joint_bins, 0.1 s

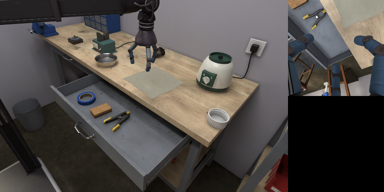R joints -66 180 180 0 -90 38, 372 731 361, 0 0 -100, 88 47 0, 88, tips 0 -57 147, 43 25 147, -43 25 147. Torso joints 834. Camera 863 206 727, -54 58 -61, 72 70 3

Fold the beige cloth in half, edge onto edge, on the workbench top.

127 133 133 128 127 144 124 128 131 128 126 127 128 130 127 128 128
